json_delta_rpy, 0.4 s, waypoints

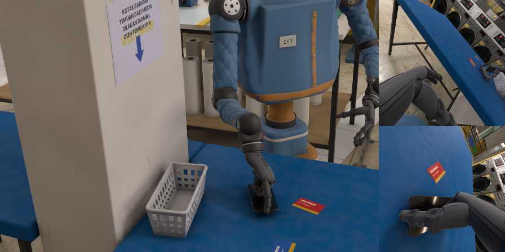R 559 -403 28, -1 -43 -90, 90 39 -20, 20, tips 93 4 97, 25 42 64, 6 40 64, -19 121 115. L 312 103 42, -10 -94 -34, -90 -5 42, 96, tips 17 13 122, 29 -106 124, 6 -107 125, -18 -107 121. Camera 1845 -1043 960, -85 30 -43, 36 93 -6

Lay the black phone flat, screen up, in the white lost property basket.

{"right": {"position": {"x": 0.5, "y": -2.7, "z": 101.4}, "rotation": {"roll": 0.1, "pitch": 0.0, "yaw": 0.0}, "grip": 0.05, "thumb": {"thumb_x": -7.1, "thumb_y": 11.4, "thumb_z": 5.1}, "index": {"index_x": -0.2, "index_y": 0.0, "index_z": -0.1}, "middle": {"middle_x": 0.0, "middle_y": -0.3, "middle_z": 0.4}, "ring": {"ring_x": 1.2, "ring_y": -14.0, "ring_z": 5.8}}, "left": {"position": {"x": 0.0, "y": 0.3, "z": -0.1}, "rotation": {"roll": 0.0, "pitch": -0.1, "yaw": 0.0}}}
